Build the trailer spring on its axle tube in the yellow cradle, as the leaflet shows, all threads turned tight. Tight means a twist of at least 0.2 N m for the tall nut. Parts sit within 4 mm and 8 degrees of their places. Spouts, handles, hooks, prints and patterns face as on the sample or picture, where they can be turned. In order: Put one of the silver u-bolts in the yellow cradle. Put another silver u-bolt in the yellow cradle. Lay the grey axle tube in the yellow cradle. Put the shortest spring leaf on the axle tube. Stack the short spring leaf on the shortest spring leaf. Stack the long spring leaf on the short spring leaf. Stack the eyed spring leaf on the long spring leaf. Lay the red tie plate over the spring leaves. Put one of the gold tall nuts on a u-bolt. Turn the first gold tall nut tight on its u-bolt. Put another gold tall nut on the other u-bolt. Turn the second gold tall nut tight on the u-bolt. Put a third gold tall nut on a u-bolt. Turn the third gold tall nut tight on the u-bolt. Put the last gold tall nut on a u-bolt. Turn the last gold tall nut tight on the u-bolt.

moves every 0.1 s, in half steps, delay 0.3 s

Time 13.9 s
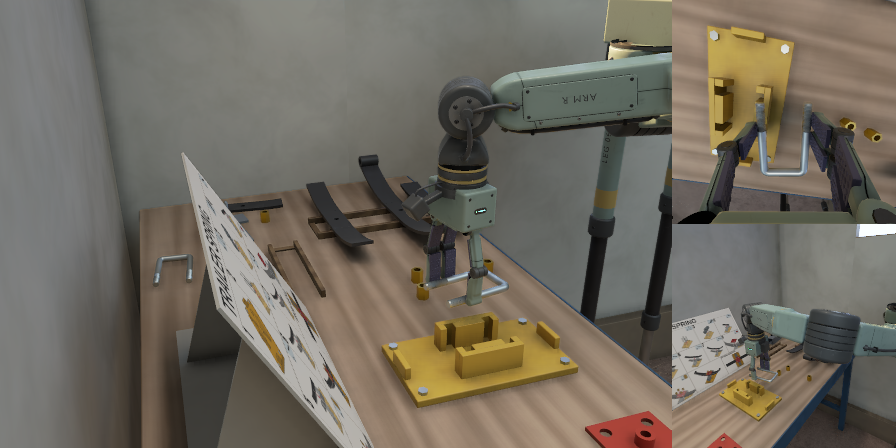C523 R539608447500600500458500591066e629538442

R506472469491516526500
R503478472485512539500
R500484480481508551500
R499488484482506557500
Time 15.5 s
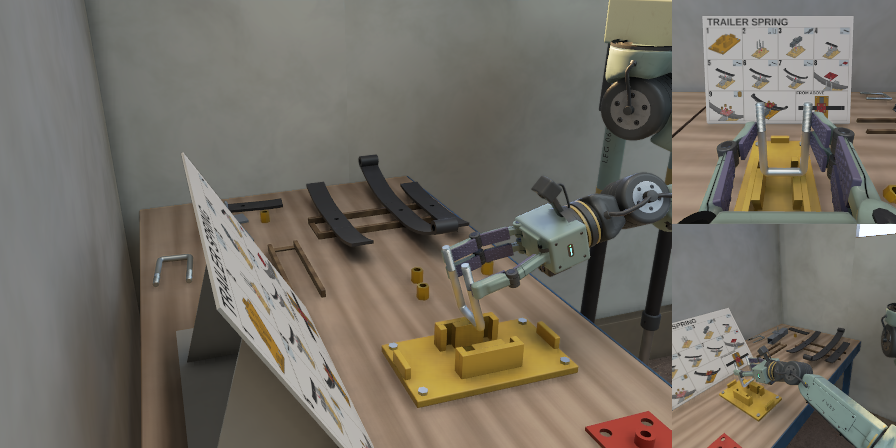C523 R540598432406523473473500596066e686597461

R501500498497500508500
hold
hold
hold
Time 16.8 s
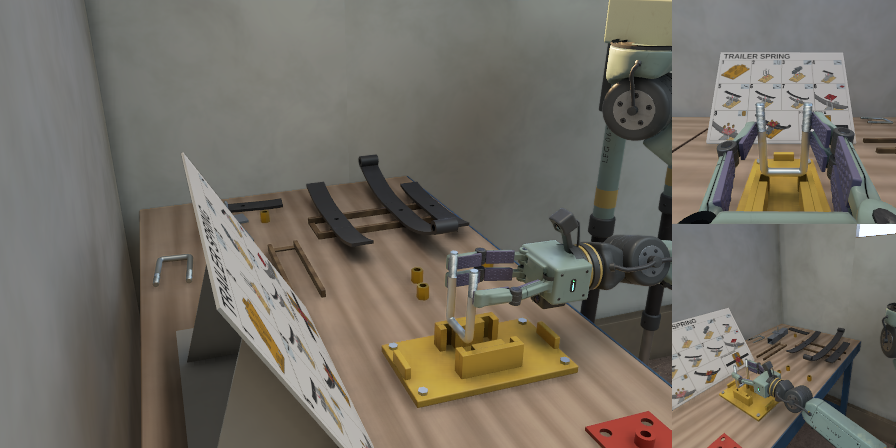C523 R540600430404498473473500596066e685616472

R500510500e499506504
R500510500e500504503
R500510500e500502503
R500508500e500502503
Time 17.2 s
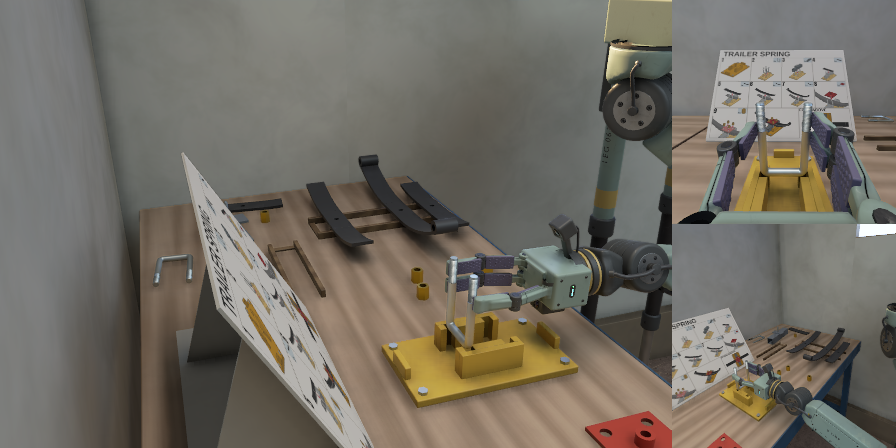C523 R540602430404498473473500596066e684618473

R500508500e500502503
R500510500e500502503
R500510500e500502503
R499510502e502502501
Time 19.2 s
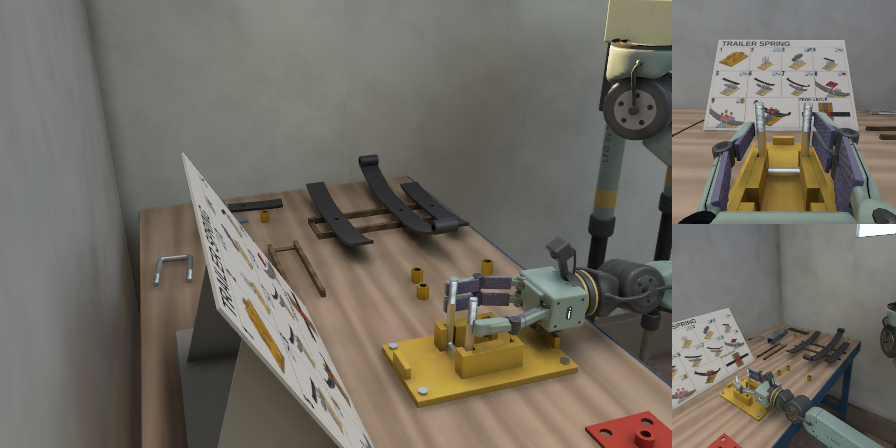C523 R540610430404498473473500596076e684619475

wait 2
R500490500
R500478500
R502460501
R502442501
R500426500
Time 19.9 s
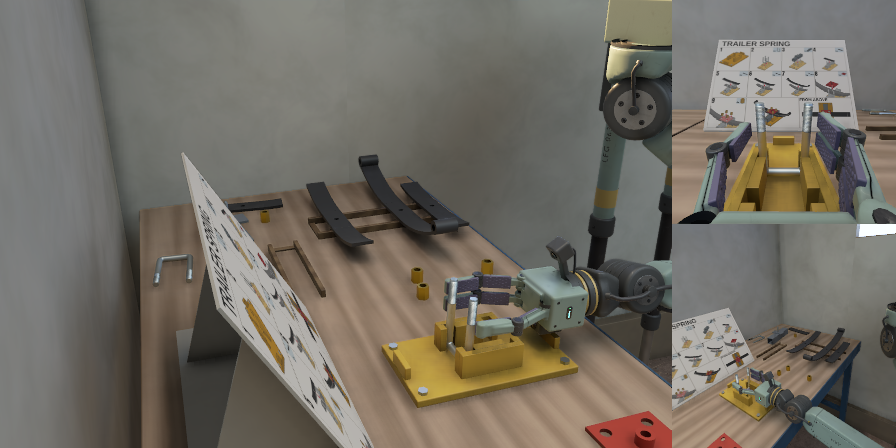C523 R540610430404497473473500596080e684619475

R500420500
R499422502
R499428502
R500444500
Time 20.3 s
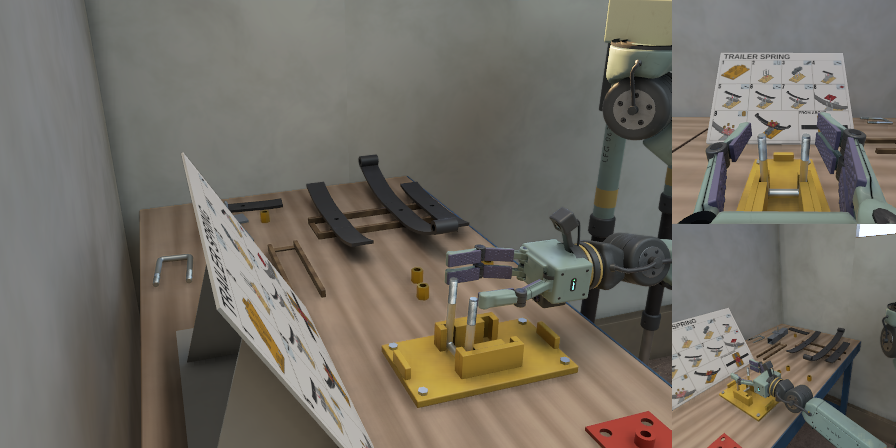C523 R540598430404498473473500596080e684616472

R500458500
R500474500
R500488500
hold
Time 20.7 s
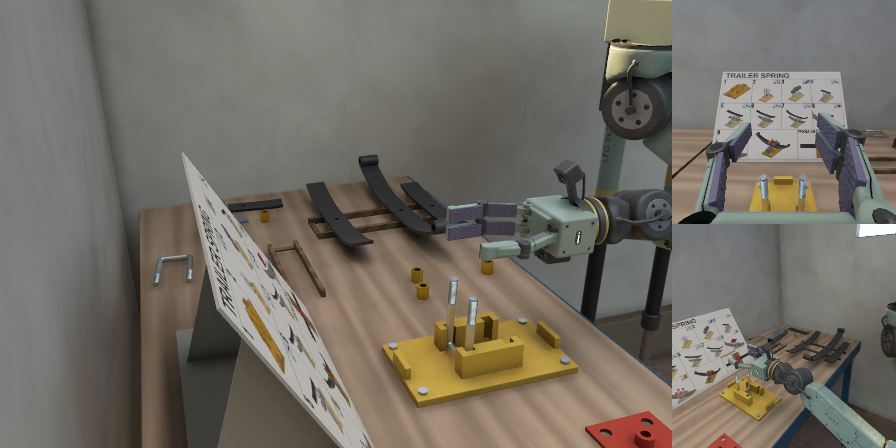C523 R540583430404498473473500596080e682612467

hold
B501499500
B508497500
B521494501
B535490501
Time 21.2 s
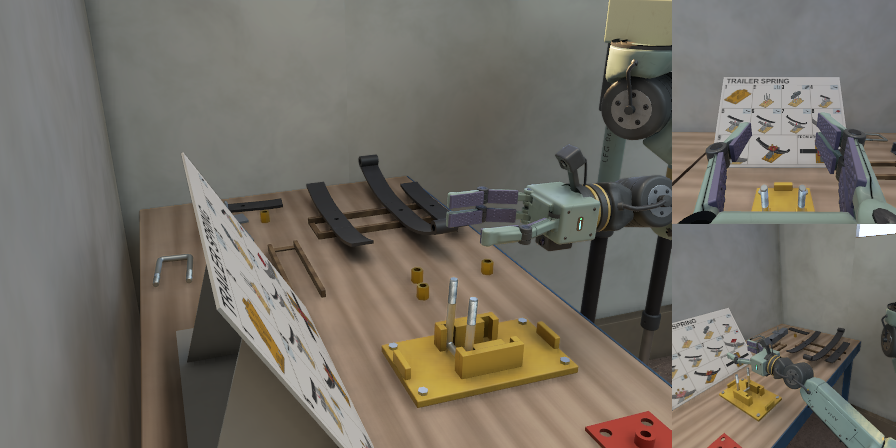C523 R540579430404498473473500596080e682611466

B547486501
B553484502
B555484502
B551485502
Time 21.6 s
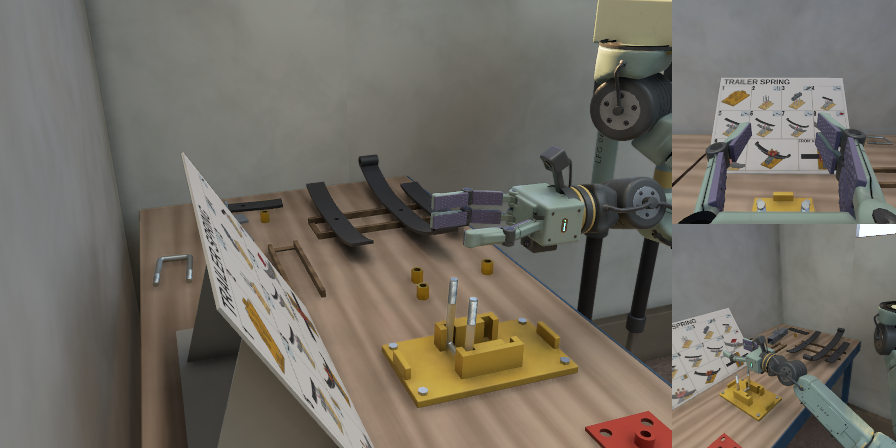C523 R532579428404497472472500596080e674611464

B544487501
B533490501
B518495501
hold
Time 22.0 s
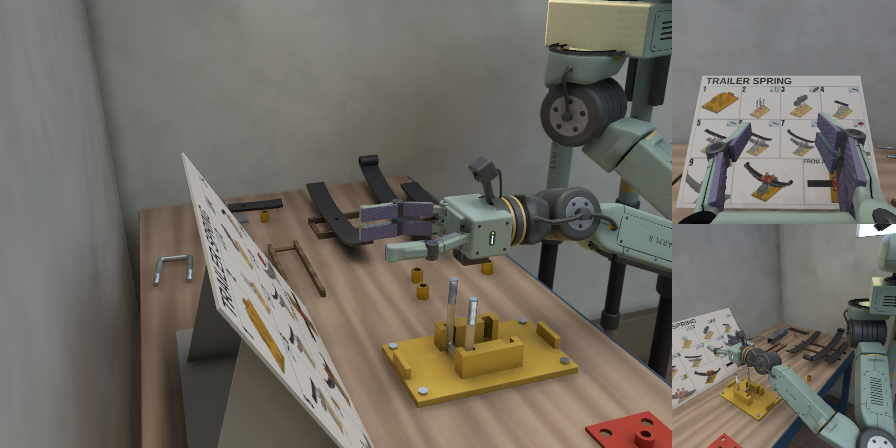C523 R509579421404498472472500596080e651611458

hold
hold
hold
hold
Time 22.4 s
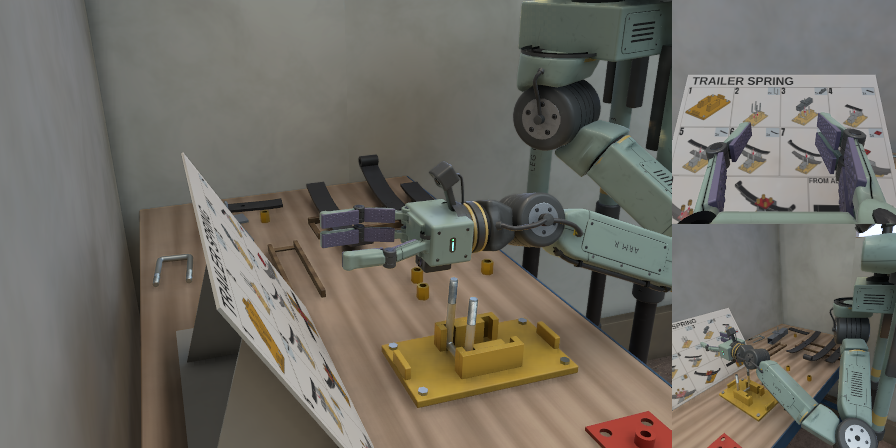C523 R499579418404498472472500596080e641611456

hold
R495490506502500494500
R486480515504500485500
R472468526508500473500
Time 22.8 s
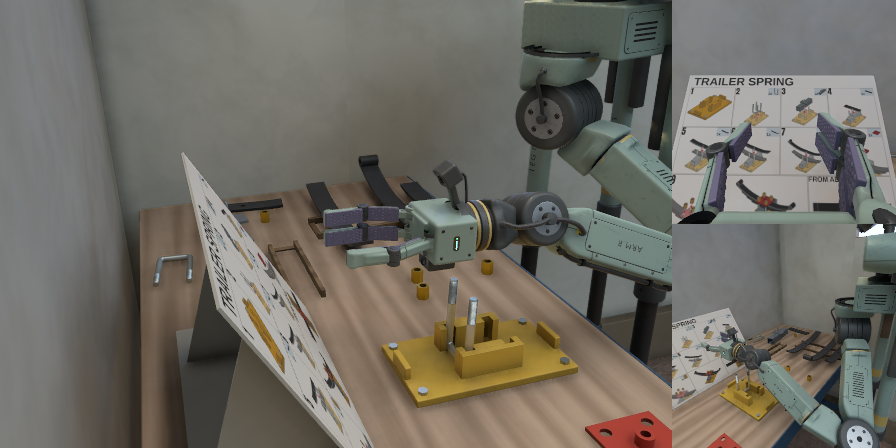C523 R500579419404497472472500596080e642611456

R457458543513500460500e453386411
R444456560515500448500e427336395
R433460570516500444500e395310407
R427468578518494441500
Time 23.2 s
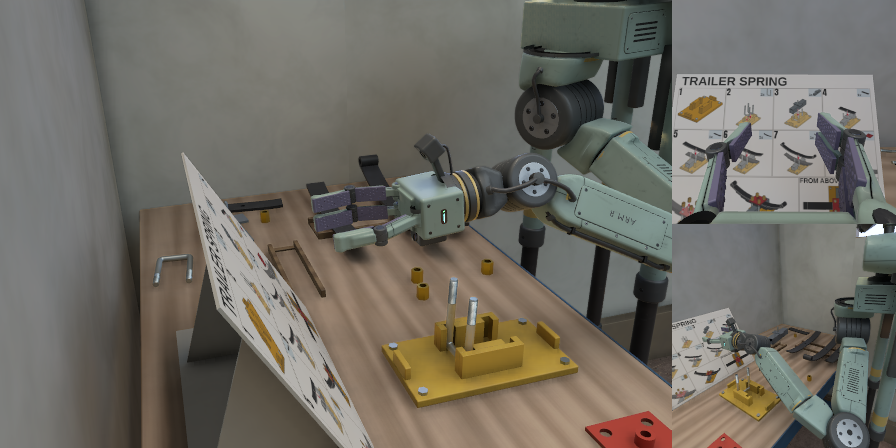C523 R496574423405513472472499596080e638605449

R426480579520486442504
R427490578521476443500
R430498575523466447500
R433504574525458451500
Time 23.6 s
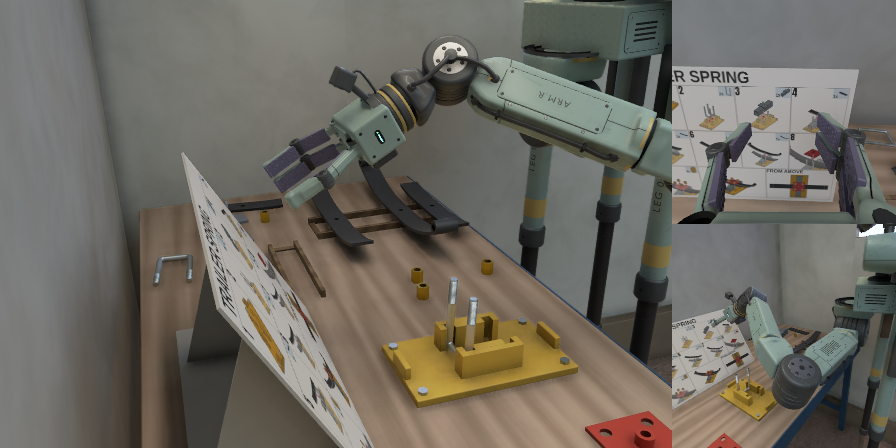C523 R481566438420555474469500595080e616567430

R435512574528454454500
R435516574533452457500
R435522571535454461500
R434528573538454467500
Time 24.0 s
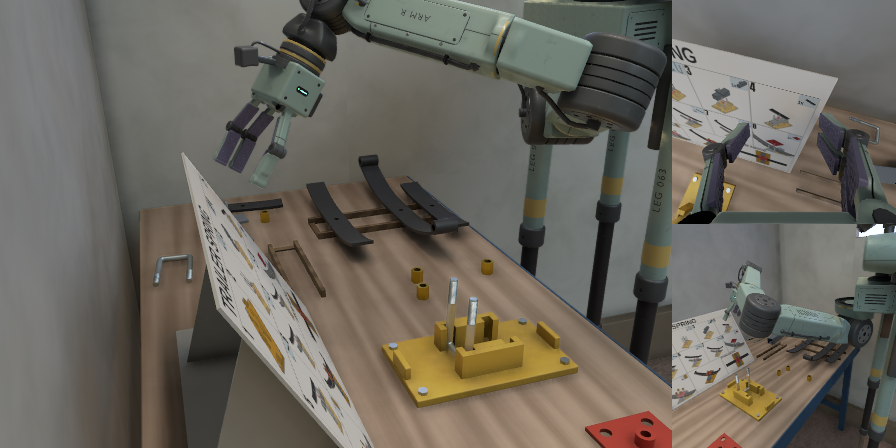C523 R468566453451582471448499586084e577538432

R433534574539452472500
R427542578532448482500
R427550575520446490500
R429558572510446497500
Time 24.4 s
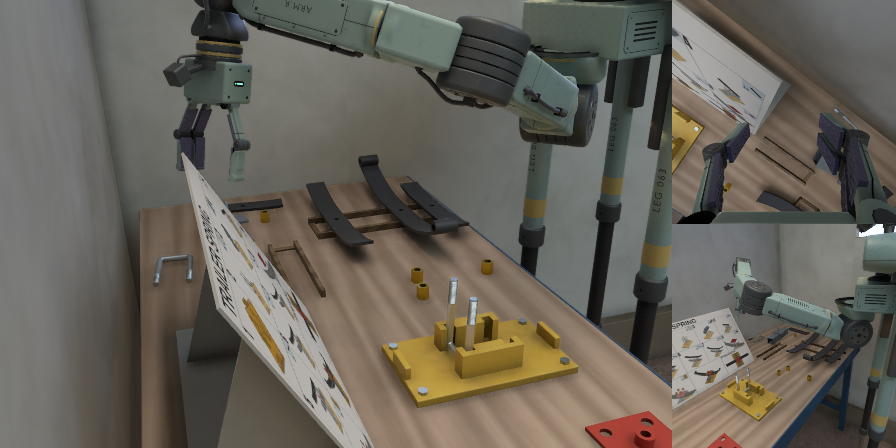C523 R452571471491599488418500558084e544533448

R431568570503444502500
R437578562500446503500
R440588558500448503500
R453592542499460504500
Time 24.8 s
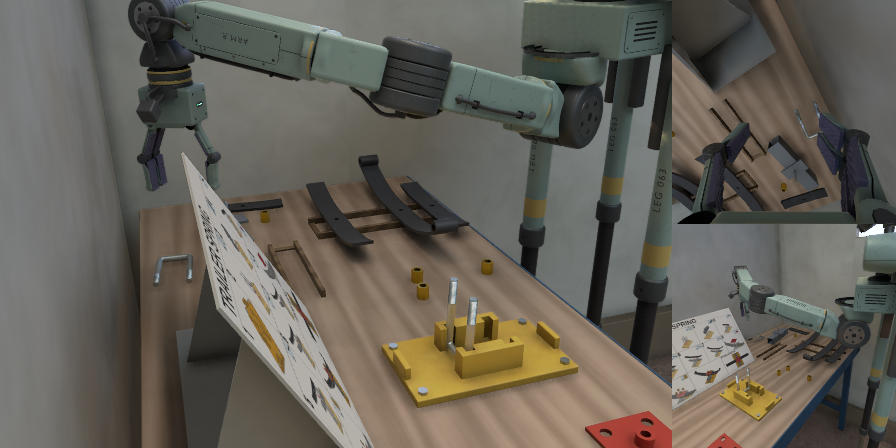C523 R437582488501600500402501521084e524540465

R465590529499474504500
R481576515500486503500
R491558505
R497534500499498502500
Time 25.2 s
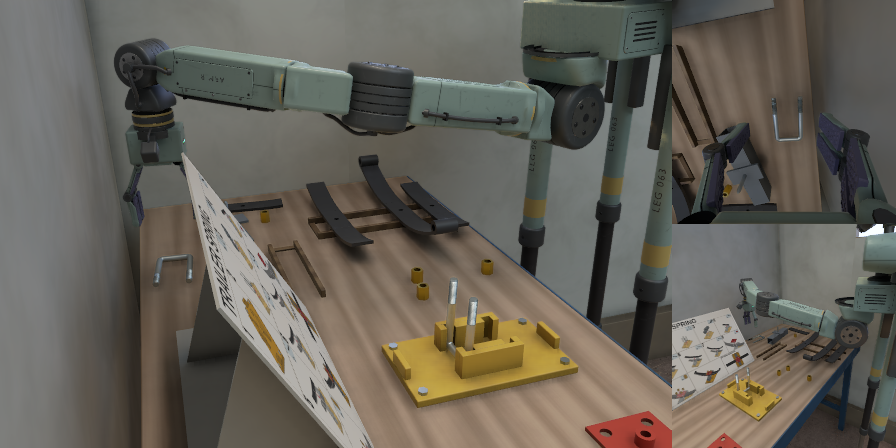C523 R426601499501600500401501487084e513548477

R498514499
R498506499
hold
hold
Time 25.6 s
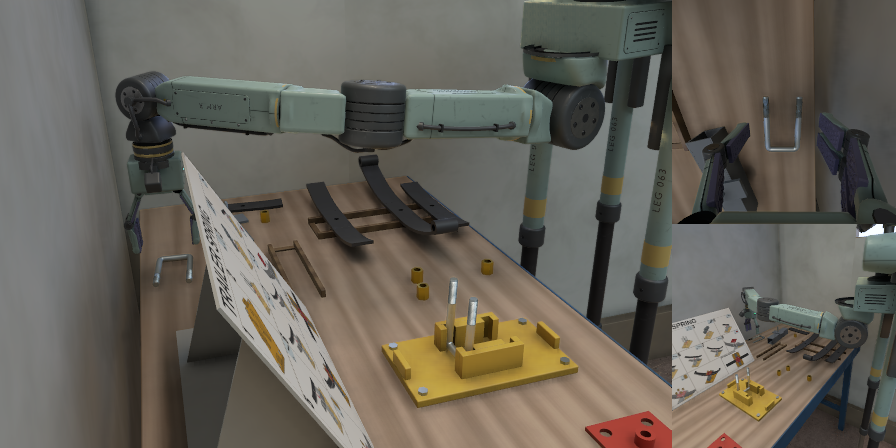C523 R424612501501600500402501482084e512555478

hold
R503508502
R505522504502500501500
R503540502
R503550502
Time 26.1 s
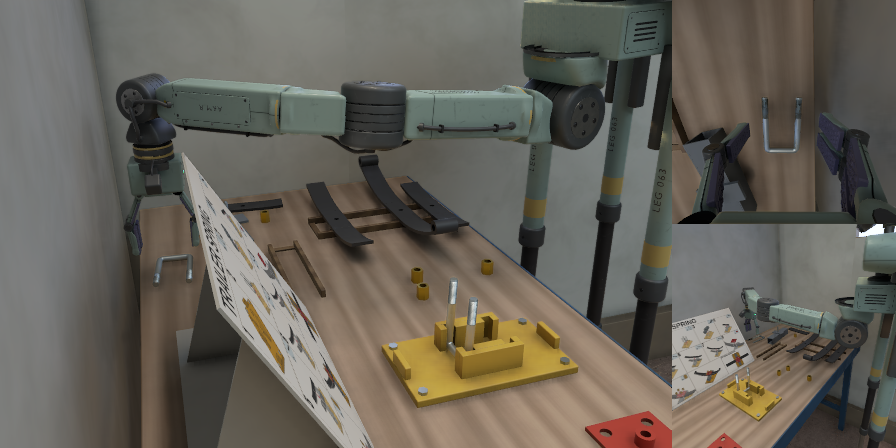C523 R424612501500600500402500482084e512555478

R502546501
R502538501
R500522500
R500510500
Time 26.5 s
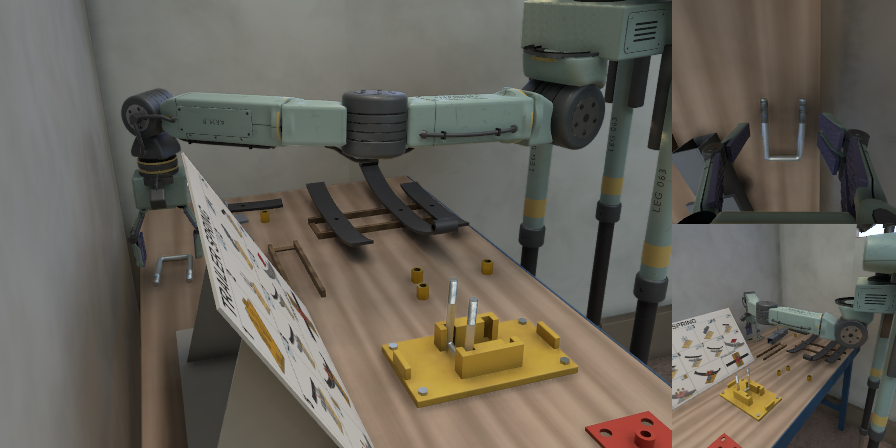C523 R425620501500600500402500482084e512559476

R500504500
hold
hold
hold
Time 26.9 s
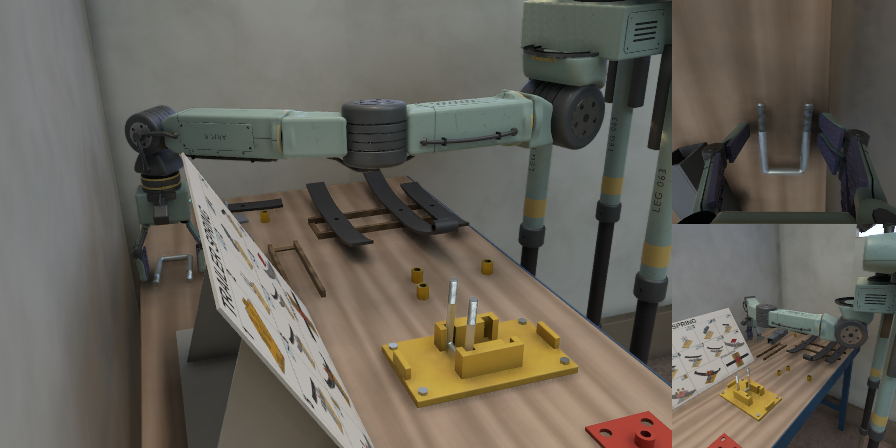C523 R425625501500600500402500482084e512561476

R500498500500500500472
hold
hold
hold
hold
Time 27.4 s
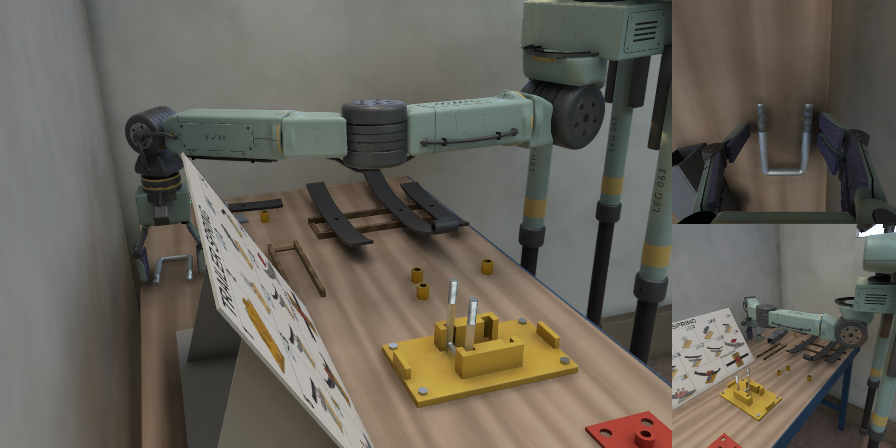C523 R425626501500600500402500482083e512562476

hold
hold
hold
hold
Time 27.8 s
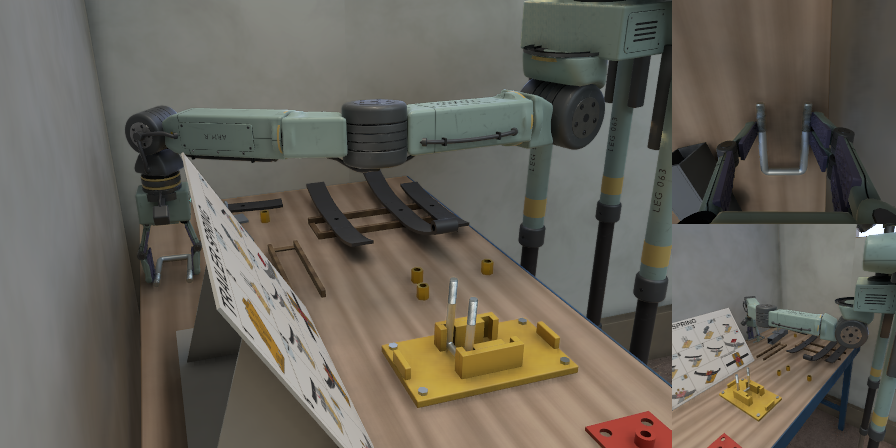C523 R425626501500600500402500482066e512561476

hold
hold
hold
hold
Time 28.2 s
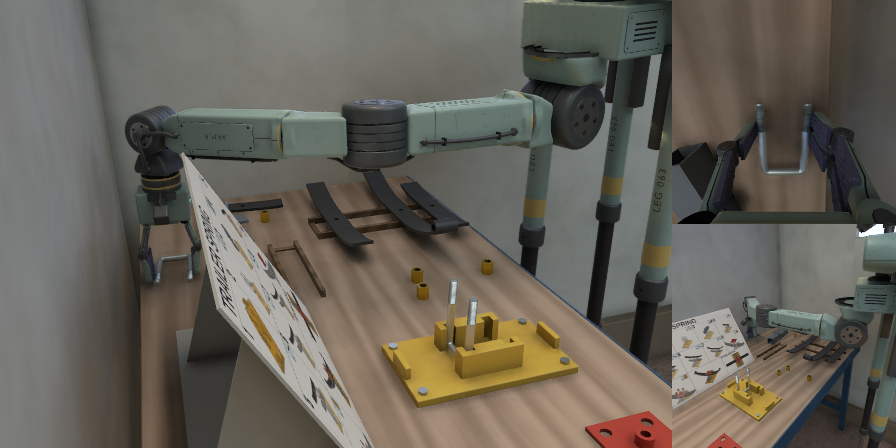C523 R425626501500600500402500482066e512561476

R500502500
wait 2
R500490500
R500476500
R500450500
R502430501
R500428500
R500442500
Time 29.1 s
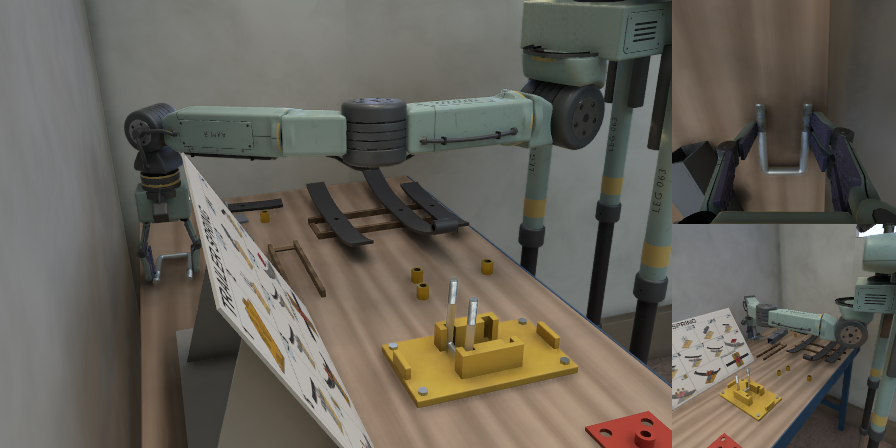C523 R425624501500600500402500482066e512560476

R500464500
R500482500
R500494500
hold
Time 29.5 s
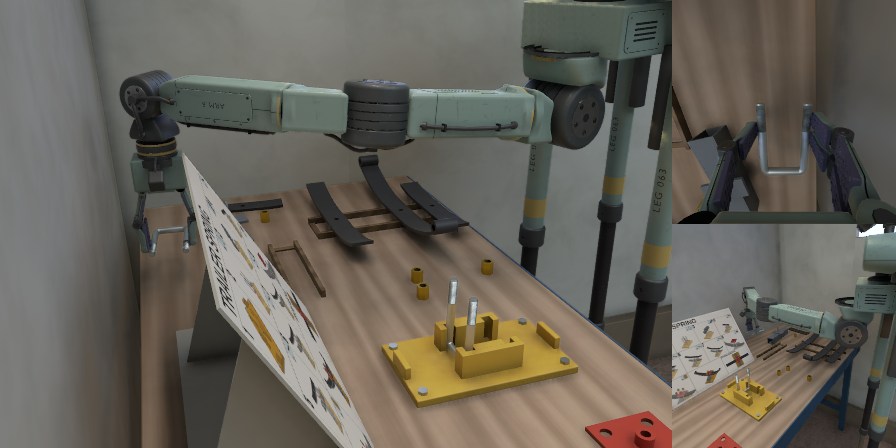C523 R425610501500600500402500482066e512554477

hold
B496501500
B487503500
B474507500
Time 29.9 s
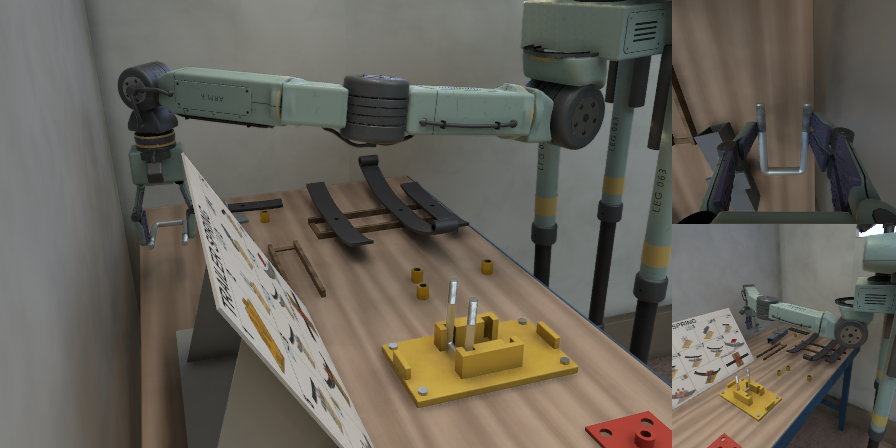C523 R425608501500600500402500482066e512553477

B462511500
B451513499
B444515499
R502496501 B440516499
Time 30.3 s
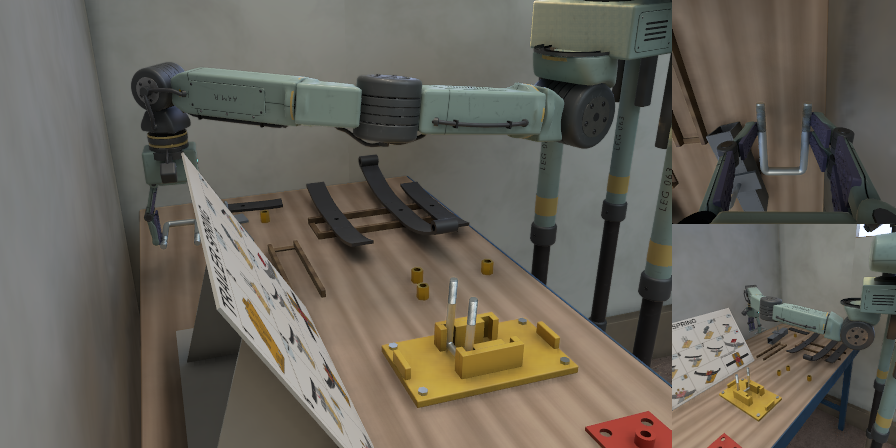C523 R432608503500600500402500482066e518553479

B442516500
B446515500
B451513500
B459511499
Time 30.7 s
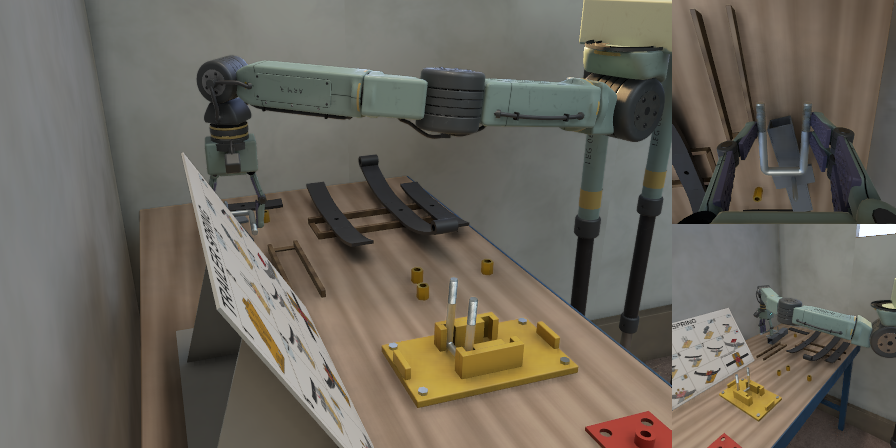C523 R457608511500600500402500482066e541553486

B472507499
B486504500
hold
hold
